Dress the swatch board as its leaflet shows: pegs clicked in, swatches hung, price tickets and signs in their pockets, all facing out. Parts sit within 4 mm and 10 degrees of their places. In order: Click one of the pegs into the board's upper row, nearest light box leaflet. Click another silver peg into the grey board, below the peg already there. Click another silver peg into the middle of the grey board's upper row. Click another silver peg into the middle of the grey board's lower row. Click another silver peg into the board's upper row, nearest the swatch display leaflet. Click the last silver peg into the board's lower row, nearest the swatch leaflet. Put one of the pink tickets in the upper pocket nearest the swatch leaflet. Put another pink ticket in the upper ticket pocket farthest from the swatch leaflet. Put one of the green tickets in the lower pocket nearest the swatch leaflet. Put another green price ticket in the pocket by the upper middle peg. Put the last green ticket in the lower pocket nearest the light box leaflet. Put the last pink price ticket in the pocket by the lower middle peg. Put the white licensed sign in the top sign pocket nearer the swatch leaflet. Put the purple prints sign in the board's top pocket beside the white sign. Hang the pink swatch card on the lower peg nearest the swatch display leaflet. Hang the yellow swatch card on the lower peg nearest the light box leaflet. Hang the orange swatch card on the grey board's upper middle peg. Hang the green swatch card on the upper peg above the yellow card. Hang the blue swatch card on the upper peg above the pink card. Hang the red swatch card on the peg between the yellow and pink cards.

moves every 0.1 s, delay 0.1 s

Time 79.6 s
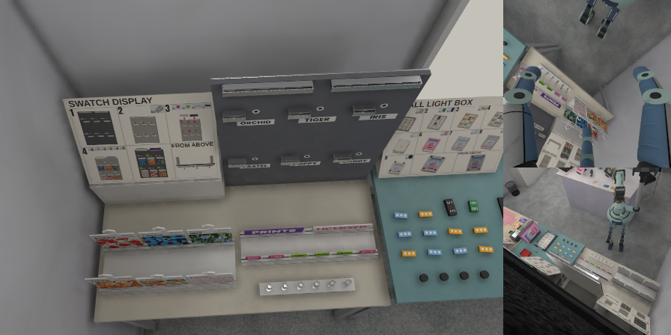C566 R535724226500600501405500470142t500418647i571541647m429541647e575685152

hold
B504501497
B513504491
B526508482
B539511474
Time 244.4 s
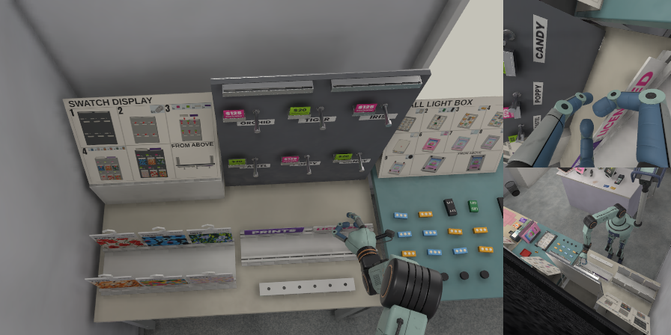C566 R579832357487543590483588456009t500500647i516509611m484509610e578721282

Rt500488503
Rt500489503
Rt500495500
Rt500499499
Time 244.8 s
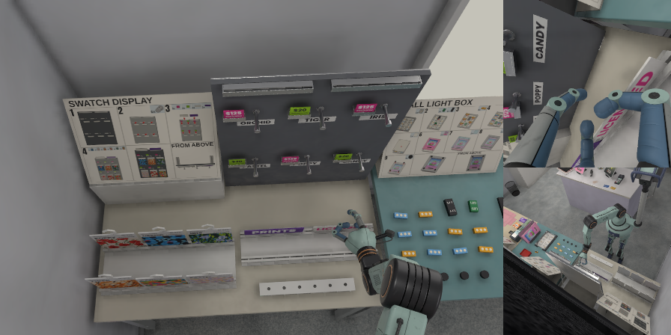C566 R579832357487543590483588456016t500490649i517510609m484509609e578721282

Rt500501498
Rt500503498
Rt500503498
Rt500503497
Rt500503498
Rt500503498
Rt500503497
R499501500
R497507499500499500500t500502498
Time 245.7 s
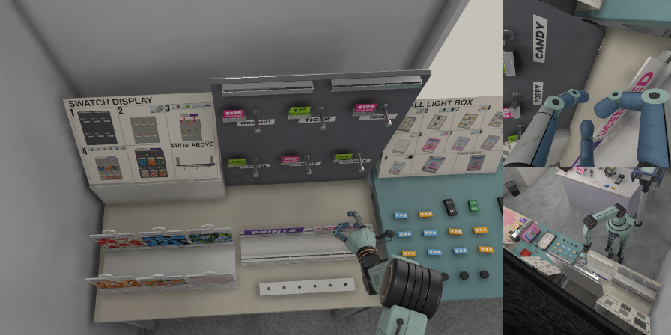C566 R579832357487542590483588456012t500496643i517510609m484509609e578721282

R494514499t500503497
R493522499
R493525500500500499500
R495523501
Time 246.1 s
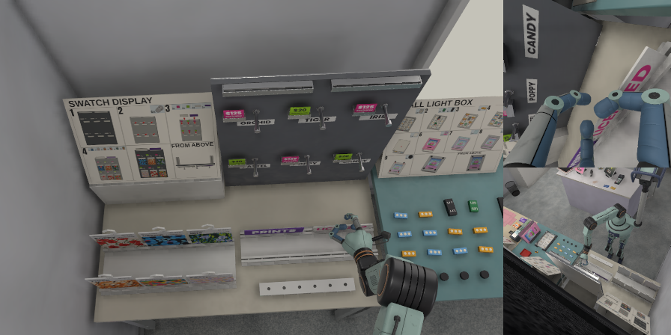C566 R577839356486543589483588455010t500499640i517510609m484509609e577729284

R497516503
R498508502
hold
Rt500499501
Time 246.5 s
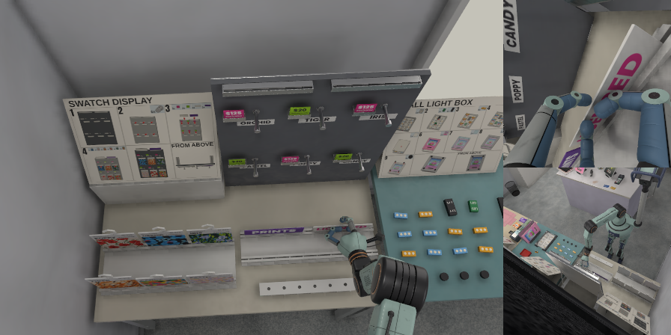C566 R575845358486543589484588456010t500499639i517510609m484509609e576733285

hold
Rt500510492
Rt500517488
hold
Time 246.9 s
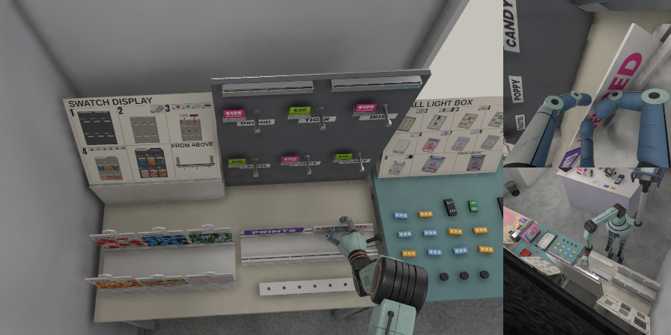C566 R575845357486543589484588455012t500504637i517510609m484509609e576733285

Rt500510491
Rt500507492
Rt500508491
Rt500509490
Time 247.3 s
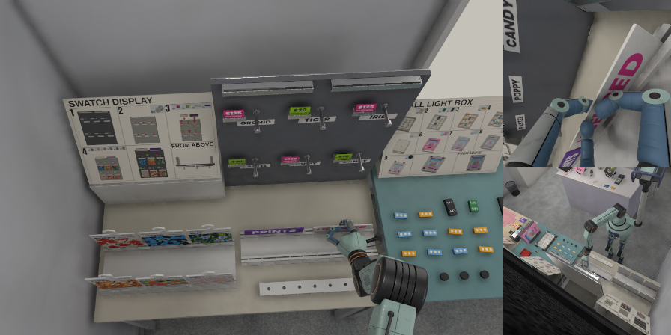C566 R575845357486543589484588455019t500513630i517510609m484510608e576733285

Rt500510489
Rt500511488
Rt500512487
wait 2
R500494500
R500485500
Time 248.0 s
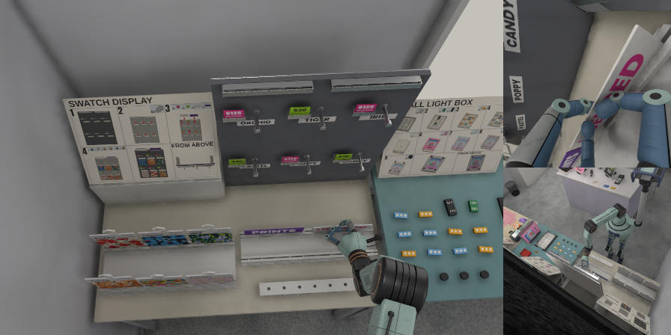C566 R575844357486543589484588455020t500514630i517511609m484511608e576732285

R499473500501500500500
R497464500501500499500
R493455501500499498500
R489450502499499498500
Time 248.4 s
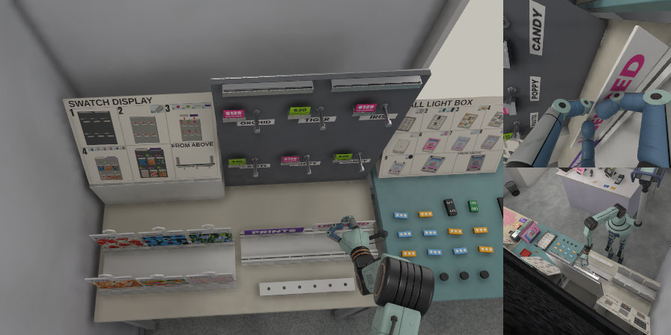C566 R574829357486542590485589456021t500515630i517511609m484511608e574718282

R486449503498500497500
R484449503496500497500
R482449503496499497500
R481450503496499497500
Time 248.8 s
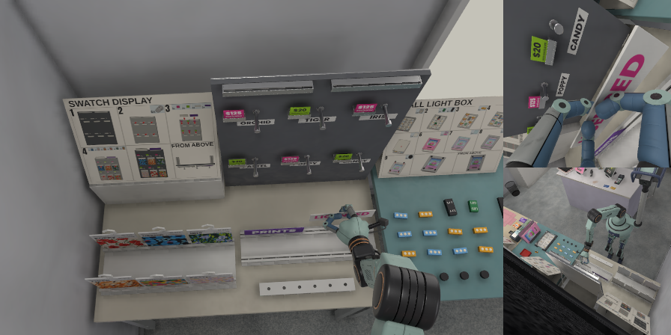C566 R567806358488547588489587452021t500515630i517511609m484511608e565696272

R481450504497500497500
R479449504498500497500
R479451504498500497500
R480452504498500497500
